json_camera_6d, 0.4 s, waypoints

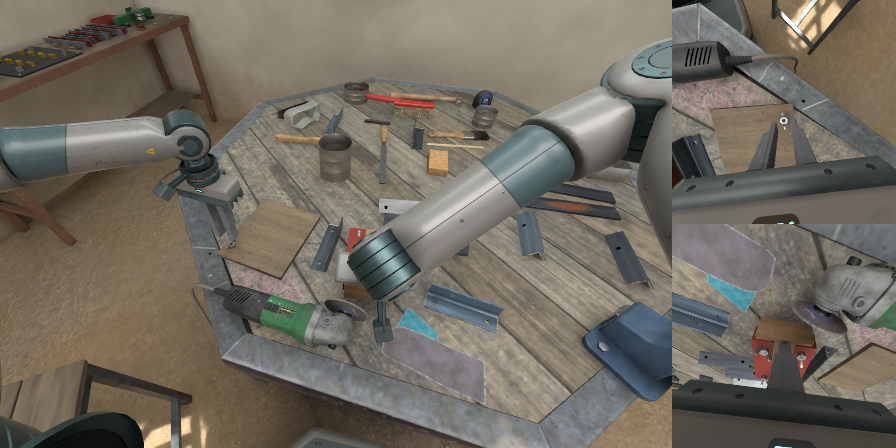R 73 109 611, 6 23 97, -99 -10 8, 0. L -261 20 706, 0 68 74, -95 -24 22, 24. Base. Head 11 47. Camera 599, 0 -68 -73
{"right": {"position": [0.073, 0.109, 0.611], "rotation": [-0.117, 0.968, -0.222, -0.991, -0.101, 0.084], "gripper": 0.000}, "left": {"position": [-0.261, 0.020, 0.706], "rotation": [-0.323, 0.696, -0.642, -0.947, -0.238, 0.218], "gripper": 0.024}, "base": [0.000, 0.000, 0.000], "head": [0.199, 0.821]}

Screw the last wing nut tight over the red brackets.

{"right": {"position": [0.073, 0.115, 0.616], "rotation": [-0.119, 0.965, -0.233, -0.991, -0.103, 0.083], "gripper": 0.000}, "left": {"position": [-0.261, 0.027, 0.713], "rotation": [-0.323, 0.695, -0.642, -0.947, -0.239, 0.216], "gripper": 0.024}, "base": [0.000, 0.000, 0.000], "head": [0.197, 0.821]}
